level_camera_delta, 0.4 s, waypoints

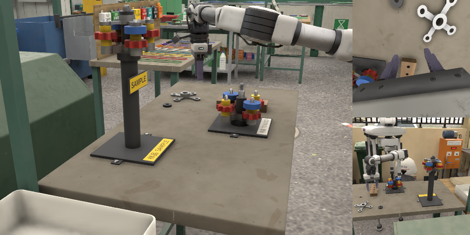R 83 301 1348, 2 100 0, -6 0 100, 60. Base. Camera 1265, 0 33 94, 100 0 0

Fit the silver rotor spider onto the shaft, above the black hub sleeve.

R459538579500489501500 B500500500
